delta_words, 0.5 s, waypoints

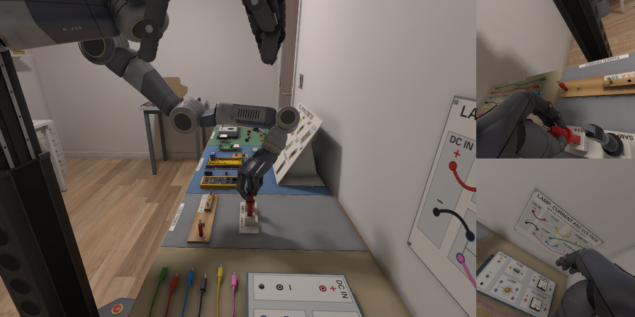R -30 -8 257, 0 100 0, 99 0 -12, 96, tips 15 -12 123, 21 106 124, 4 106 125, -13 107 122, -28 104 102. L 36 371 635, 0 100 0, 83 0 56, 11, tips 15 -34 124, 24 -60 126, 6 -60 125, -10 -41 61, -21 -40 55. Base. Camera 482, 0 38 93, 100 0 0

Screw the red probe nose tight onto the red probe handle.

R right 0 tipaway 0 L left 1 down 1 ccw 39 open 9t500504500i500494500m500496500r500500501l500500501 B500500500
